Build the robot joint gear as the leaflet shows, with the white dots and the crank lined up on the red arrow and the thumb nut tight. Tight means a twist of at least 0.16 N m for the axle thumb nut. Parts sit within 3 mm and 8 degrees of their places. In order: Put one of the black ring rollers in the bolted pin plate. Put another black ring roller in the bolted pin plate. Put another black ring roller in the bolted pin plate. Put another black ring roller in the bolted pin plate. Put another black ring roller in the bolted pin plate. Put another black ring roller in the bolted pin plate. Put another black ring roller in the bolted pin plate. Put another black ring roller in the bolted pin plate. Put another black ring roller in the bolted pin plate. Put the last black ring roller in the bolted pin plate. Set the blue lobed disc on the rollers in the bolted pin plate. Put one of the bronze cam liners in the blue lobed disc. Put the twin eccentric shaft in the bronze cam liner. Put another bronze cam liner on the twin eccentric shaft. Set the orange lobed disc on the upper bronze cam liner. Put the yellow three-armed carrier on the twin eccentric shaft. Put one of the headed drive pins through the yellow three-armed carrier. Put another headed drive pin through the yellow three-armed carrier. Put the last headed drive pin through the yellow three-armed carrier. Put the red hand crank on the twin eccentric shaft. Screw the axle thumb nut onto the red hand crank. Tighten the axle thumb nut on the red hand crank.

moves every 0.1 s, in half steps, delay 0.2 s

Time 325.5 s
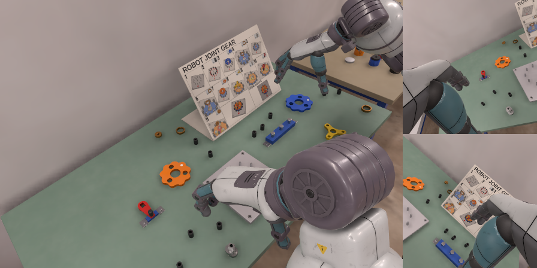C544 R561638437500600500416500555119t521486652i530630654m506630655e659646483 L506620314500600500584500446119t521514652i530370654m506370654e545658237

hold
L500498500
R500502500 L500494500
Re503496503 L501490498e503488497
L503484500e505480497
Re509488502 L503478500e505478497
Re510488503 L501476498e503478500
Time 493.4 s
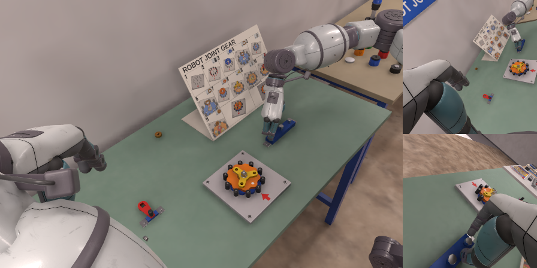C544 R544694442500600500461500408016t522533653i523584655m508554593e656637506 L449584304500600500508500400119t521514652i530370654m506370654e512614249

hold
Rt499504500i500495500
Rt500504500i500495500
Rt500504500i500495500
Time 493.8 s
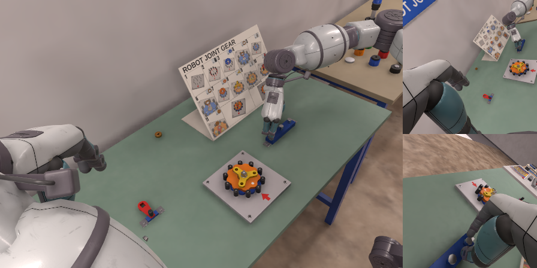C544 R544694442500600500461500408008t522538653i524579655m508554593e656637506 L449584304500600500508500400119t521514652i530370654m506370654e512614249

Rt500504500i501495500
Rt500504500i501495500
Rt500502499i500497499m500500499
Rt501507498i501493498m500500497
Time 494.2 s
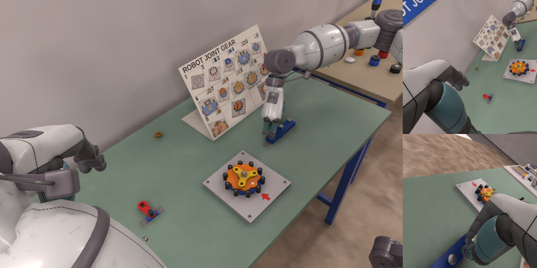C544 R544694442500600500461500408003t521541654i524574655m508554593e656637506 L449584304500600500508500400119t521514652i530370654m506370654e512614249

Rt501511496i502489496m500499496
Rt501513496i502488496m500500496
R500496500i502487496m500500496
R500488500m500500496
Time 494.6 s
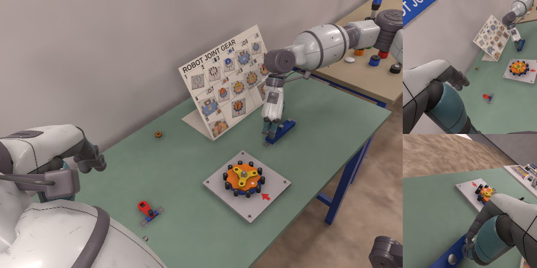C544 R544694442500600500461500408001t521542653i524573655m509554589e656637506 L449584304500600500508500400119t521514652i530370654m506370654e512614249

R500480500m500500496
R500474500m500500496
R500474500
R500476500t502512497m500500496e498486499
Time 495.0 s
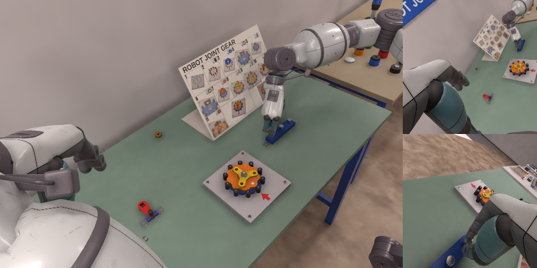C544 R544691442500600500461500408001t521542653i524573655m509554584e656636506 L449584304500600500508500400119t521514652i530370654m506370654e512614249

R497472495e494482498
R489462485500502500500e485478496
R469460466501508498500m500501498e465476492
R444472440501518498500e443472486
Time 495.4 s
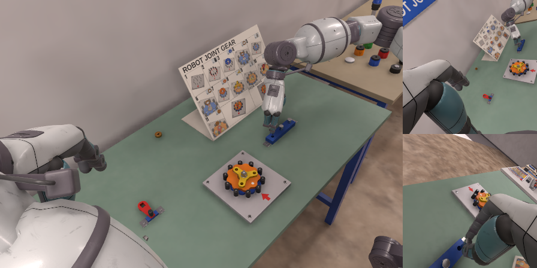C544 R543684441500600500460500408001t521542653i524573655m509554581e655633506 L449584304500600500508500400119t521514652i530370654m506370654e512614249

R428484418500526500500e426466479
R421490410500528500500e420466474
R420490409500528503500e415464468
R418488408500528503500e413456461
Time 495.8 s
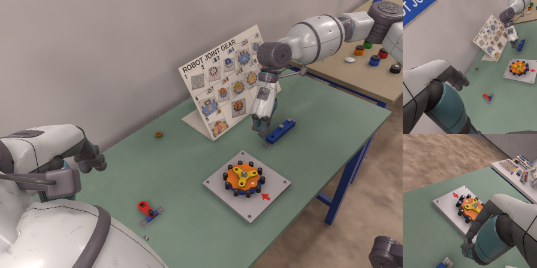C544 R529680426502600500446501416001t521542653i524573655m509555579e640626502 L449585304500600500508500400119t521514652i530370654m506370654e512614249

R421490410500528503500e417452456
R421490413500528503500e416454450
R436504430500522503500e434464457
R461524457500512503500
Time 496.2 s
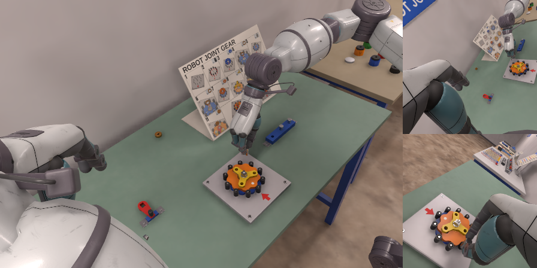C544 R513678407502600500430501429001t521542653i524573655m509555579e621617492 L449585304500600500508500400119t521514652i530370654m506370654e512614249

R486534483
R497520497
hold
hold
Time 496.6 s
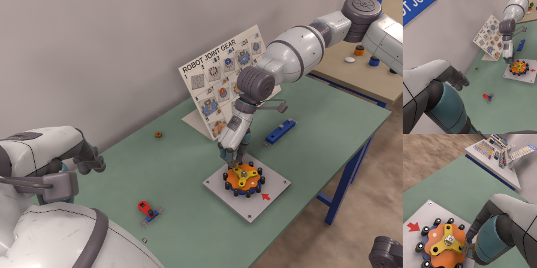C544 R508682400501600500426501432001t521542653i524573655m509555579e615616488 L449585304500600500508500400119t521514652i530370654m506370654e512614249

hold
hold
R498502499t503513496m500501499
R498502499
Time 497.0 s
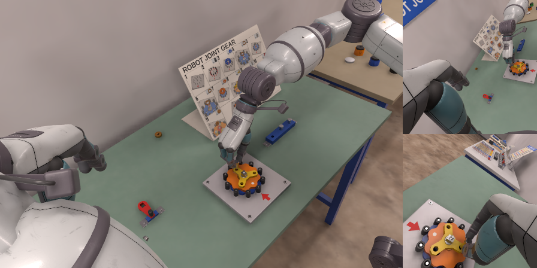C544 R508682400501600500426501432001t521542653i524573655m509555579e615616488 L449584304500600500508500400119t521514652i530370654m506370654e512614249

R498506499
R500510500
R500512500
R500510500
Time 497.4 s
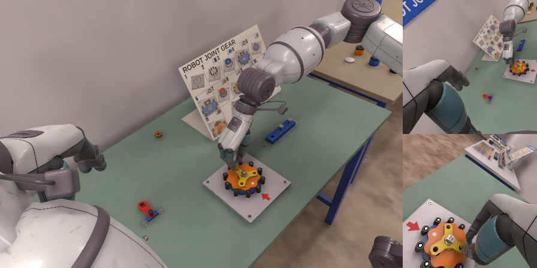C544 R507683400501600500426501432002t522543653i524573655m509556579e615616488 L449584304500600500508500400119t521514652i530370654m506370654e512614249

R500506500
hold
hold
R498502499
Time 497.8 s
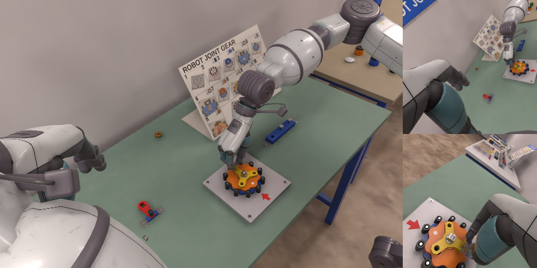C544 R507685400501600500426501432002t522543653i524573655m509556579e614617489 L449584304500600500508500400119t521514652i530370654m506370654e512614249

R496504499
R497510500
R500516500
R501516498
R500514500
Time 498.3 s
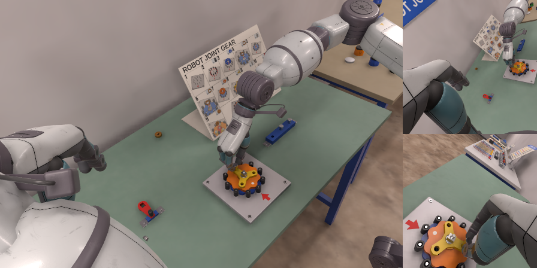C544 R507686400501600500426501432002t522543653i524573655m509556578e614618488 L449584304500600500508500400119t521514652i530370654m506370654e512614249

R500512500
R500512500e502500501
Re498498499
hold
